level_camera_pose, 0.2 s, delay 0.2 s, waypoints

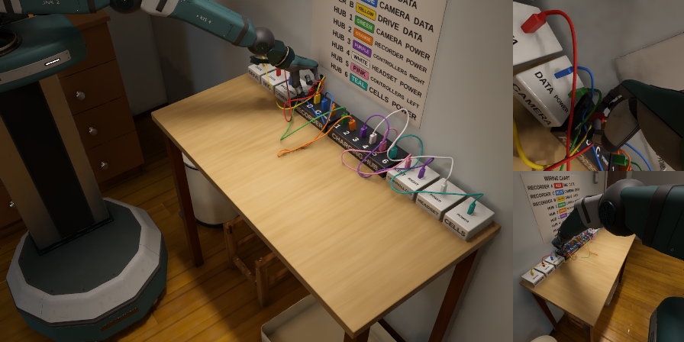R 120 844 1222, 28 92 -29, 82 -7 57, 5, tips 17 32 106, 19 60 108, 7 45 63. Base. Camera 897, -3 68 73, 100 5 0
R530711555528592471582493557005t500500500i500500500m500500500 B500500500

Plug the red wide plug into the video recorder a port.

R529712556527592471582493557000t501507497i501491496 B500500501
